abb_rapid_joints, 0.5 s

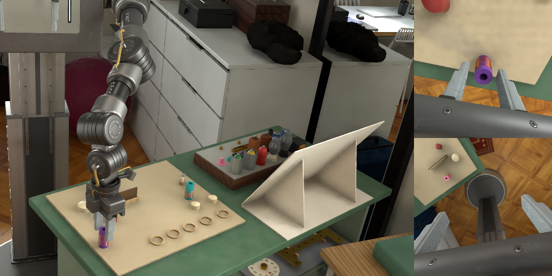R joints 130 11 -86 112 -84 41 -165, 383 -53 509, 0 0 -100, 0 -100 0, 110. L joints 78 -6 -121 34 -62 17 68, 630 101 56, -1 0 -100, 94 35 -1, 41. Torso joints 894. Base. Camera 1734 -133 925, -82 36 -46, 34 93 12
T_ROB_R: MoveAbsJ [130.1,10.7,-85.9,112.4,-83.9,40.7,-164.6], vmax, fine, tool0;
T_ROB_R: g_MoveTo 110.0;
T_ROB_L: MoveAbsJ [77.7,-5.8,-121.1,34.3,-62.5,16.6,67.6], vmax, fine, tool0;
T_ROB_L: g_MoveTo 41.4;
Set_torso [894.2];
Set_base [0.0,0.0,0.0];

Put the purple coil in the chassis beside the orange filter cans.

T_ROB_R: MoveAbsJ [130.1,10.8,-85.9,112.4,-83.8,40.7,-164.6], vmax, fine, tool0;
T_ROB_L: MoveAbsJ [76.6,-6.9,-122.4,31.5,-61.7,17.7,67.0], vmax, fine, tool0;
